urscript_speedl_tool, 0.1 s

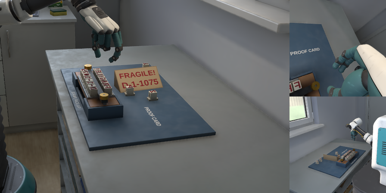R -93 344 1046, -1 100 0, 86 1 -51, 36, tips 15 21 124, 23 72 126, 6 73 125, -10 40 66, -21 39 59. Base. Camera 548, 2 41 91, 100 -5 0

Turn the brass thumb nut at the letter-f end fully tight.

halt
